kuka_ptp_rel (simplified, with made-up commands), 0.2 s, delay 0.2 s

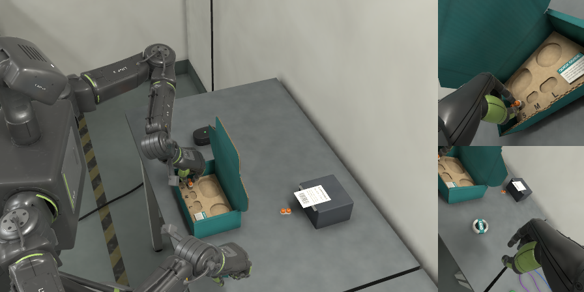R joints 99 69 -99 118 86 -51 11, 450 -222 132, 0 0 -100, 76 65 0, 9, tips 15 30 125, 15 64 125, 6 44 74, -10 40 66, -21 39 60. L joints 91 38 -107 132 52 -102 107, 377 171 53, -12 23 -97, -96 -28 5, 0, tips 15 -36 125, 16 -58 126, 7 -44 68, -10 -41 60, -22 -41 54. Torso joints 362. Base. Camera 386 -915 1165, 5 74 -67, 100 -8 0

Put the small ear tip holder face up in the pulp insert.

R: GRIP(9.7)
L: PTP_REL {A1 -0.71, A2 0.05, A3 -0.09, A4 -0.66, A5 0.01, A6 0.40, A7 0.17}
